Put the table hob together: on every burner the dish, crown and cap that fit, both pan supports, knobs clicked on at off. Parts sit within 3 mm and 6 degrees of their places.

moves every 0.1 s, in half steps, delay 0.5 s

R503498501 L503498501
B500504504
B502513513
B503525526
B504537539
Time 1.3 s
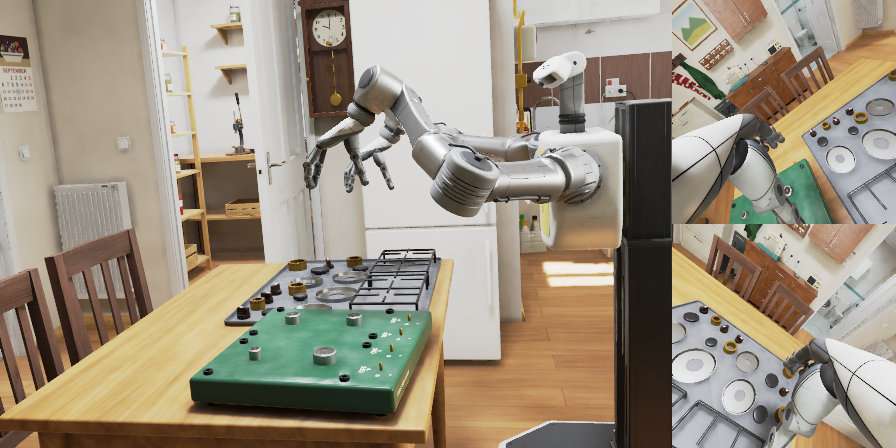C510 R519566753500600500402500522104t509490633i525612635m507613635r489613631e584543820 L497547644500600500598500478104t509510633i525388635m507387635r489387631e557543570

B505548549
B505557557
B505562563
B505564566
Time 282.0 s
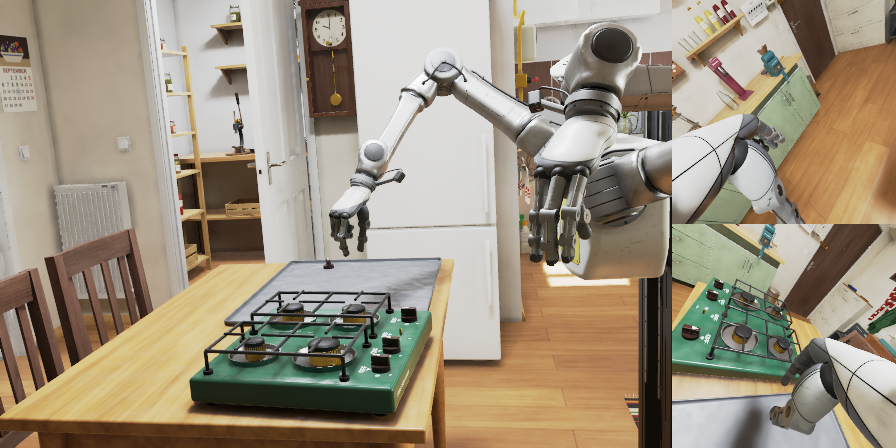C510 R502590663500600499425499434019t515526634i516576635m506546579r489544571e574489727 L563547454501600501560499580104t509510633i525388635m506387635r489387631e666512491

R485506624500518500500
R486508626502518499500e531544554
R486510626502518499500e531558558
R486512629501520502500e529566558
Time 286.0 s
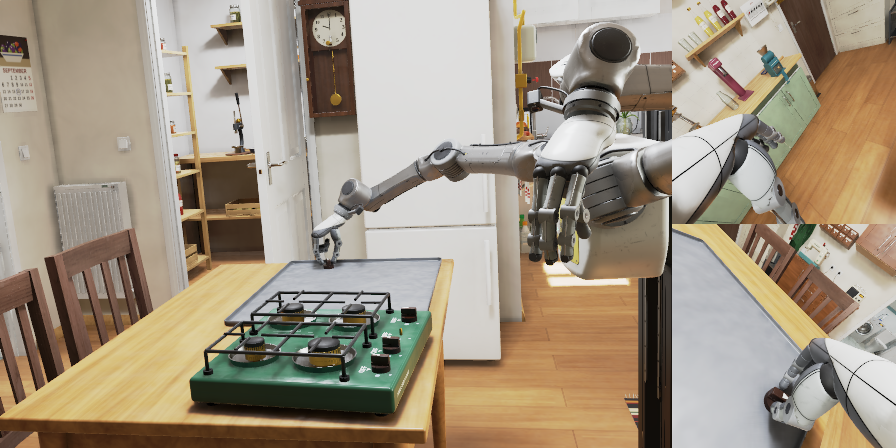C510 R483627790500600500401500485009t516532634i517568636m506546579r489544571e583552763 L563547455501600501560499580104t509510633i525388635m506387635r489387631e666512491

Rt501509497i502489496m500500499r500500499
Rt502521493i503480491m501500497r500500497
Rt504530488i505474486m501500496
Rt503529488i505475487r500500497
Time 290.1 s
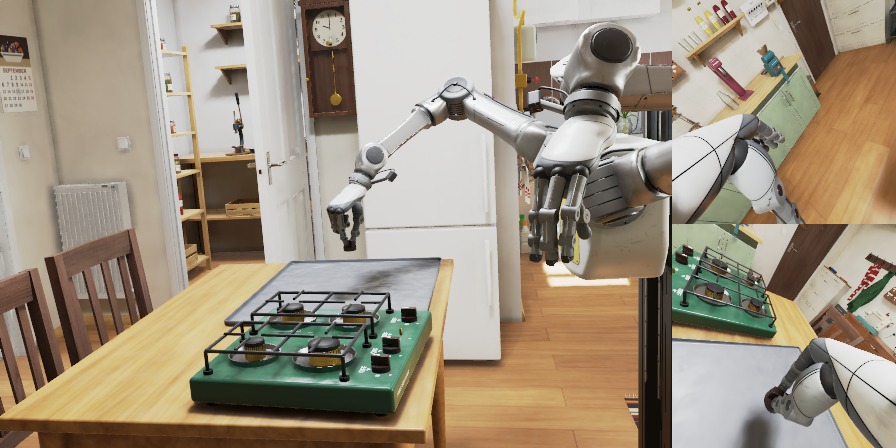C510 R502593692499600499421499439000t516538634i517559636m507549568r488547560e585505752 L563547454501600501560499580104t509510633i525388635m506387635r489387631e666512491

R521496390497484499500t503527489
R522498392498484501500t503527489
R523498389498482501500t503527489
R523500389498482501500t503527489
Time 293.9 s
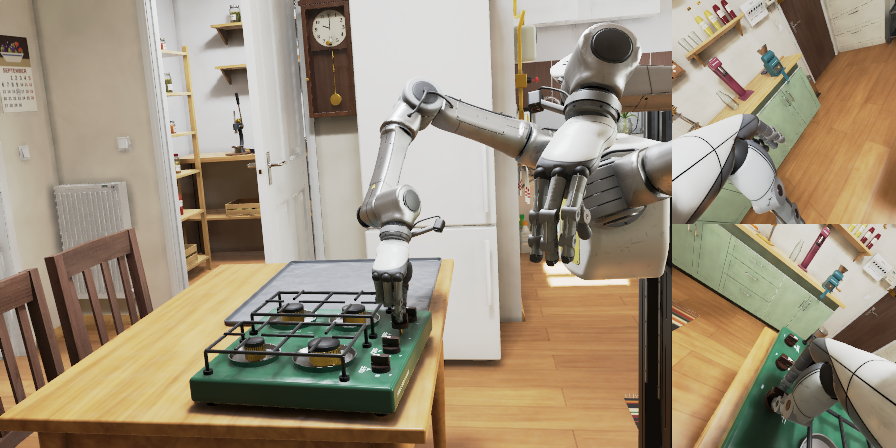C510 R522609583500600498466498406000t516538634i517559636m507549568r488547560e549508676 L563547454501600501560499580104t509510633i525388635m506387635r489387631e666512491

R504510502t503527489
R502506503t503527489
Rt503527489
Rt503527489
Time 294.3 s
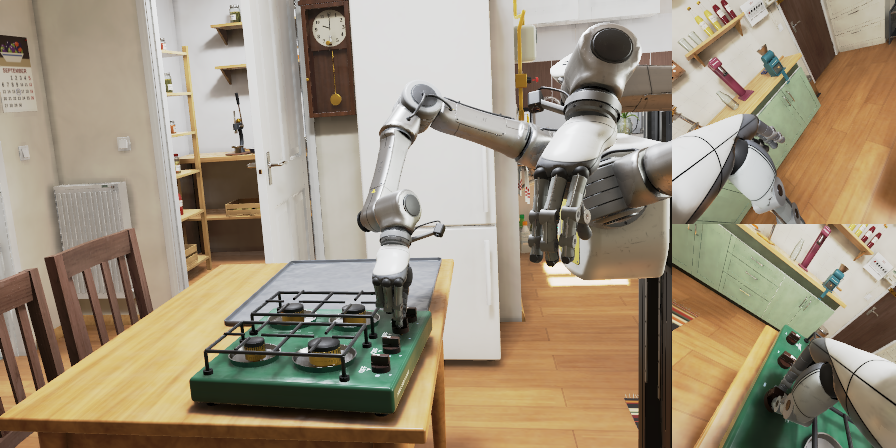C510 R522612583500600498466498406000t516538634i517559636m507549568r488547560e548510675 L563547454501600501560499580104t509510633i525388635m506387635r489387631e666512491

Rt503527489
Rt503527489
R501504502t503527489
R501506502t503527489
R501510502t503527489
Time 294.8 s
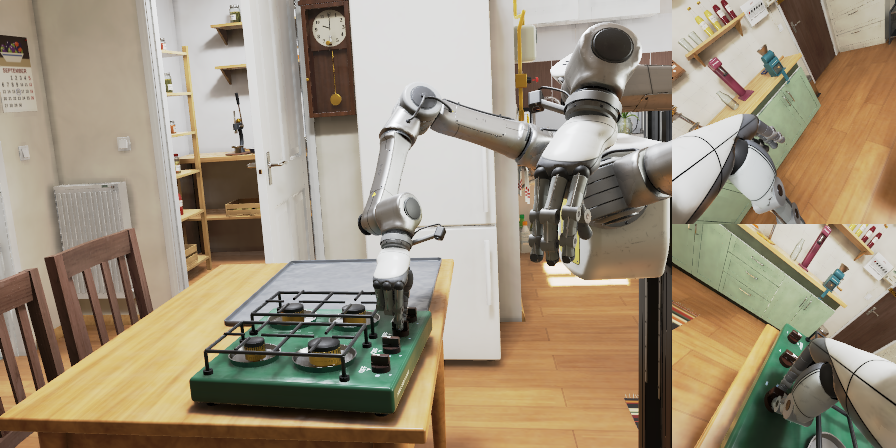C510 R522613583500600497466498406000t516537634i518559636m507549568r488547560e548511675 L563547454501600501560499580104t509510633i525388635m506387635r489387631e666512491

R501514502t503527489
R502516503t503527489
Rt503527489i506472486
R500510504t503527489
R500502504t503527489
R500496504t503527489
R501488502t503527489
R501486502t503527489
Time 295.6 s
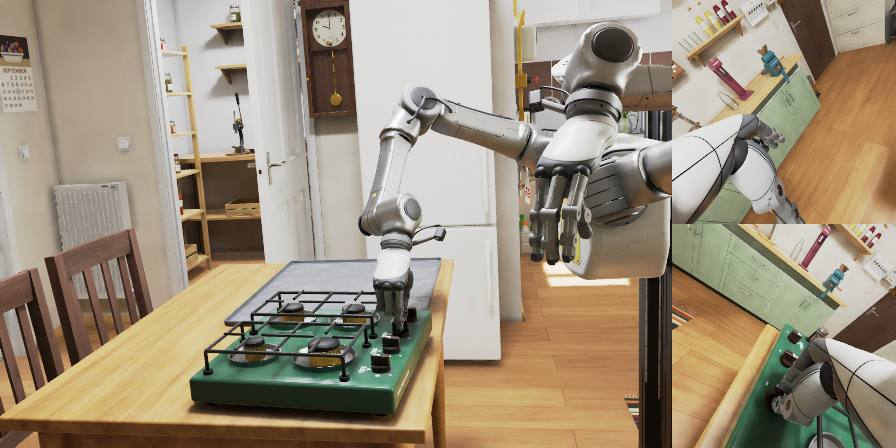C510 R523613583500600497466497406000t516537634i517559636m507549568r488547560e548511675 L563547454500600501560499580104t509510633i525388635m506387635r489387631e666512491

Rt503527489
Rt503527489
Rt503527489
Rt503525491i505474488
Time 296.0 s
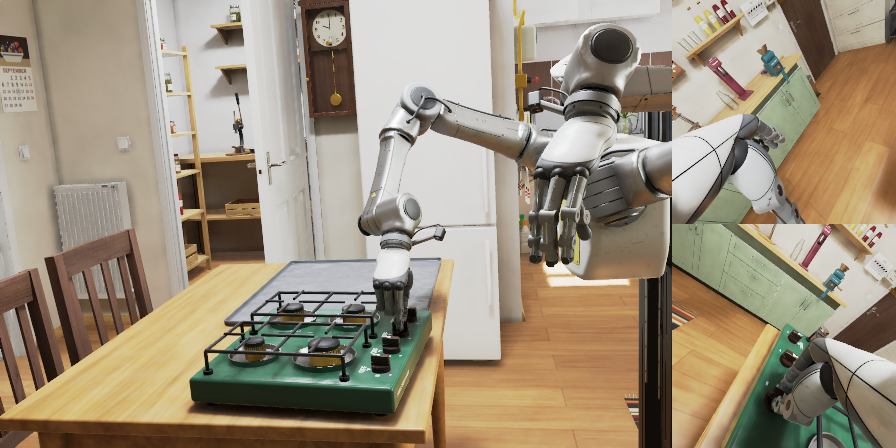C510 R523613583500600498466498406000t516537634i517559636m507549568r488547560e548511675 L563547454501600501560499580104t509510633i525388635m506387635r489387631e666512491

R501490502t501511497i502488496
R501492502t500499500i500500499
R499494503i500501500
hold
R502496503t500500499
R504496502t500499499i500501499
R503486501t499495500i499506499m500500502r500499502
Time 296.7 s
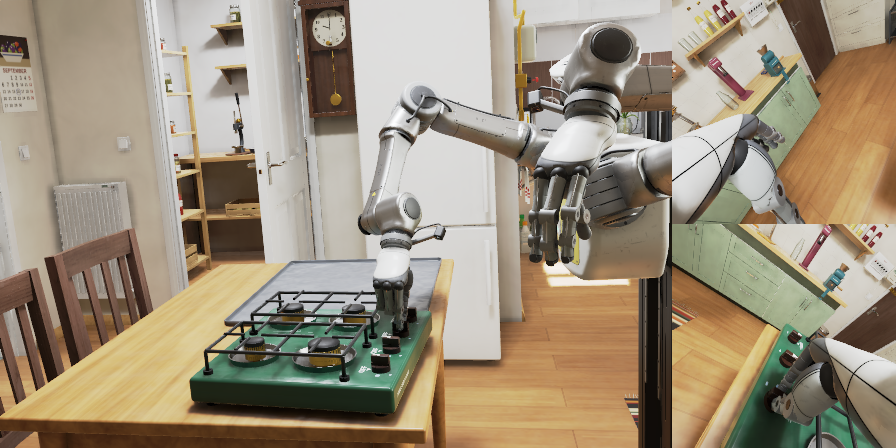C510 R523613583500600498466498406002t516536634i517560636m507549568r488547560e548510675 L563547454501600501560499580104t509510633i525388635m506387635r489387631e666512491

R503474501t499492500i499512498m500501504r501498506
R504452502t499490501i499513500m500500505r501497507
R508432505t498490500i499511500m499498508r500498507
R517414508t498490500i500509501r500499505
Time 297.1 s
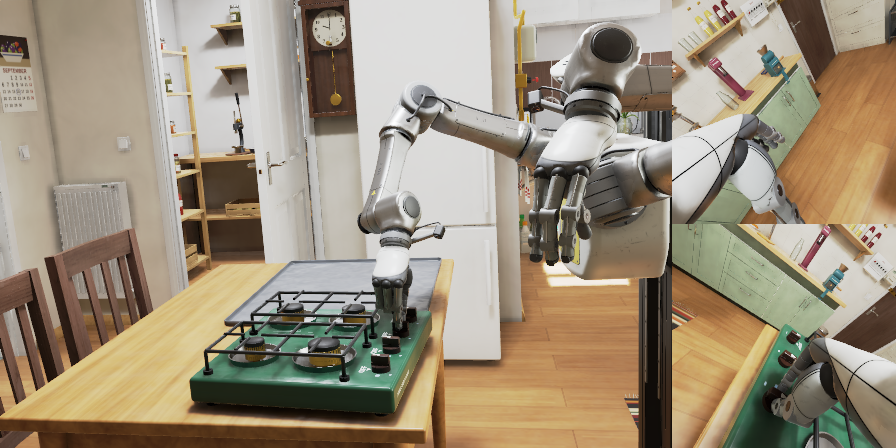C510 R522612583500600498466498406004t516535634i517562636m507549568r488547560e548510675 L563547454501600501560499580104t509510633i525388635m506387635r489387631e666512491

R529402517t499491500i500508500m500500503e536436525
R549406526t499495500m500500502r500500502e548424529
R570422537t500499500m500500503e557422531
R583446543e557430531
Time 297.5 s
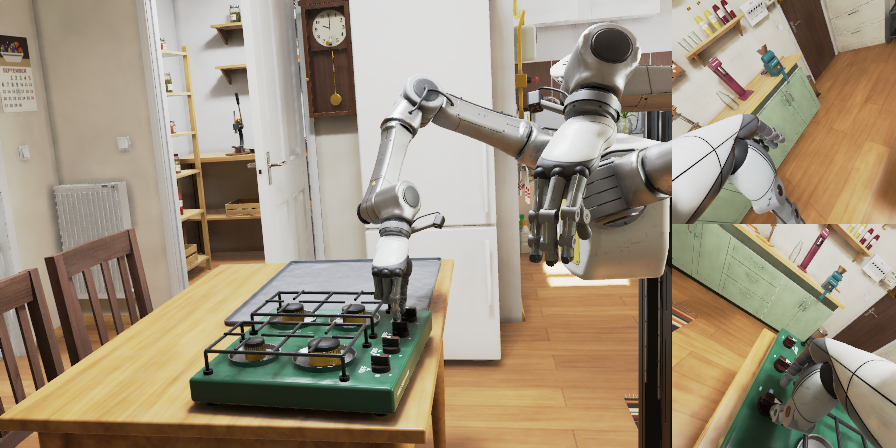C510 R523603583500600498466498406021t514525634i516576635m507548574r489544567e551504677 L563547454501600501560499580104t509510633i525388635m506387635r489387631e666512491

R587466545
R575484541
R558492532
R539498521
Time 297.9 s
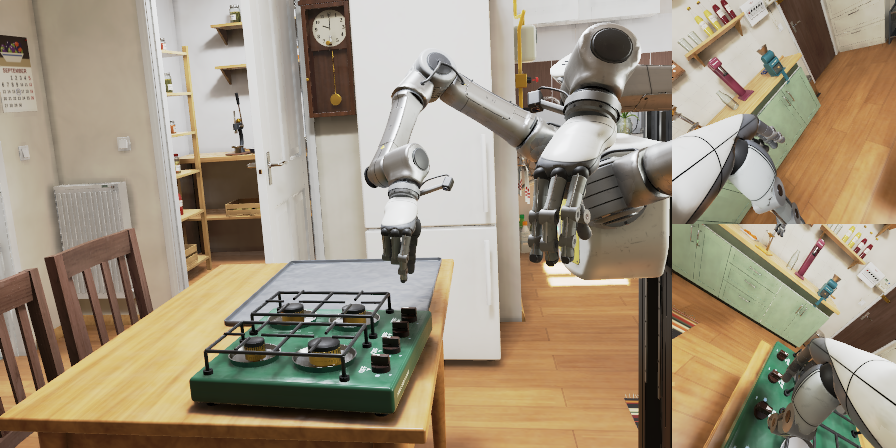C510 R532584588499600497466497406032t513517634i516584635m507547579r489544571e561487683 L563547454501600501560499580104t509510633i525388635m506387635r489387631e666512491

R525500513
R511498507
R505498504
hold
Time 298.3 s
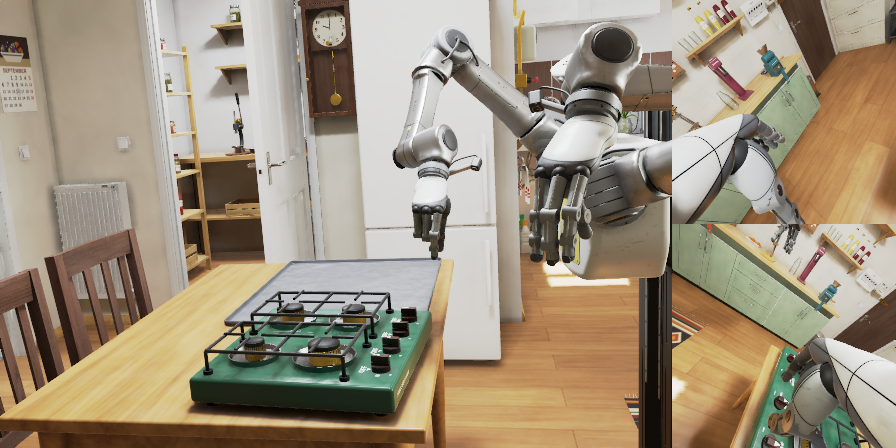C510 R546579596499600497466497406032t513518634i516584635m507547580r489544571e570478688 L563547454501600501560499580104t509510633i525388635m506387635r489387631e666512491

hold
hold
hold
hold
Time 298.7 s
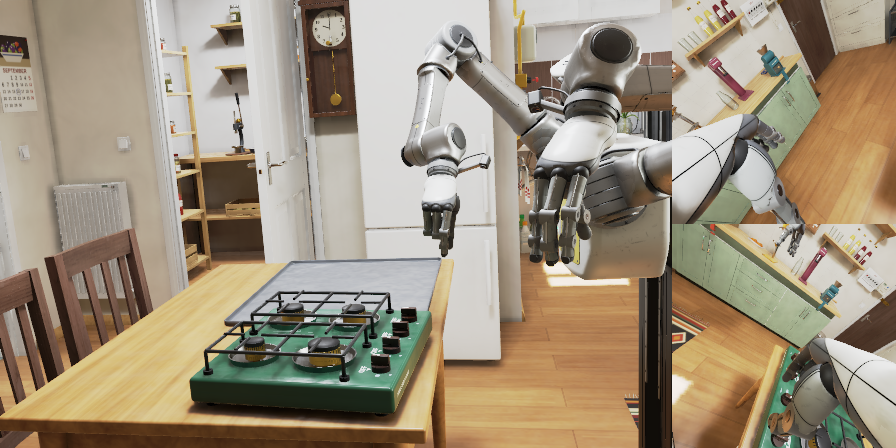C510 R550579598500600498466498406032t513518634i516584635m507547580r489544571e573476690 L563547454501600501560499580104t509510633i525388635m506387635r489387631e666512491

hold
hold
hold
hold
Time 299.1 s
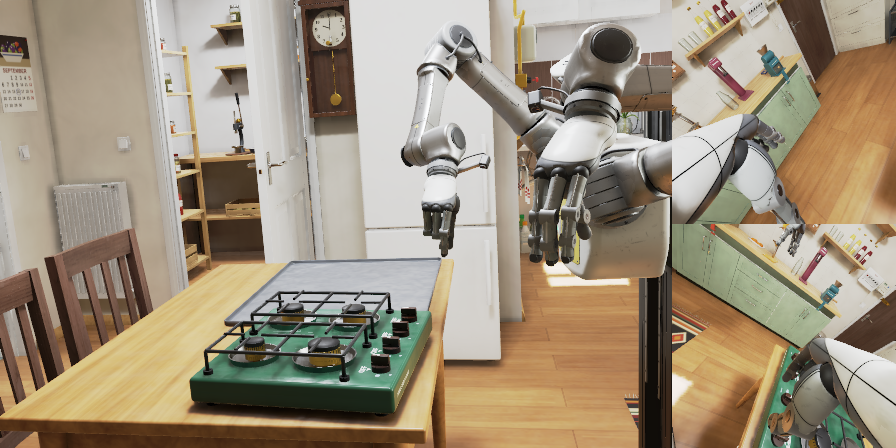C510 R550579598500600498466498406032t513518634i516584635m507547580r489544571e573476690 L563547454501600501560499580104t509510633i525388635m506387635r489387631e666512491

hold
hold
hold
hold
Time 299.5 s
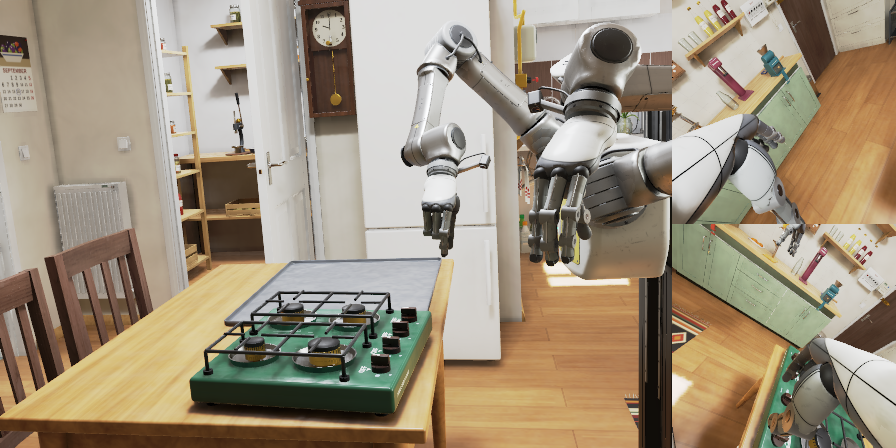C510 R550579598500600498466498406032t513518634i516584635m507547580r489544571e573476690 L563547454501600501560499580104t509510633i525388635m506387635r489387631e666512491

done
